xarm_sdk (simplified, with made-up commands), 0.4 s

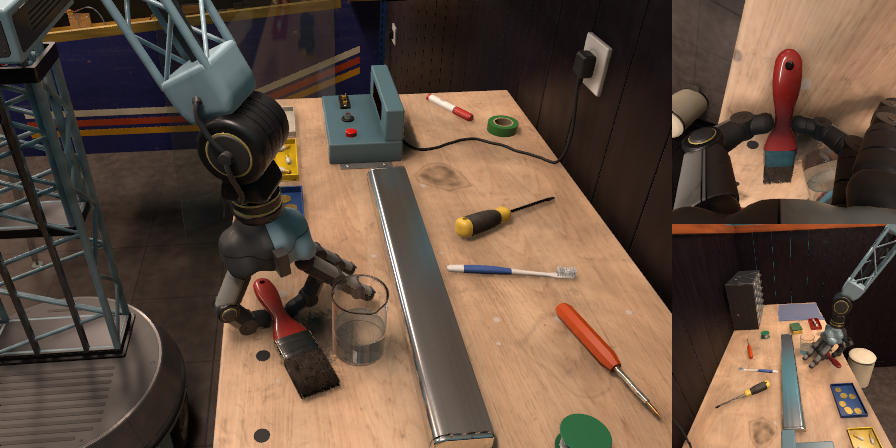R 466 592 6, 1 9 -100, -38 92 8, 21, tips 0 -25 158, 30 122 159, 0 20 160, -30 121 160. Camera 1087 621 610, -81 6 -59, 8 100 -1
arm.set_servo_cartesian([466.1, 592.1, 5.7, 175.7, 2.3, -157.9])
arm.set_gripper_position(119)
arm.move_thumb(0.0, -25.0, 158.1)
arm.move_index(30.3, 122.0, 159.4)
arm.move_middle(0.0, 19.6, 160.2)
arm.move_ring(-30.3, 121.0, 160.3)

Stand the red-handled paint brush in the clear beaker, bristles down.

arm.set_servo_cartesian([466.2, 592.4, 5.0, 175.6, 2.3, -157.9])
arm.set_gripper_position(11)
arm.move_thumb(0.0, -21.1, 156.4)
arm.move_index(30.3, 121.0, 159.9)
arm.move_middle(0.0, 11.8, 157.3)
arm.move_ring(-30.3, 121.0, 159.8)
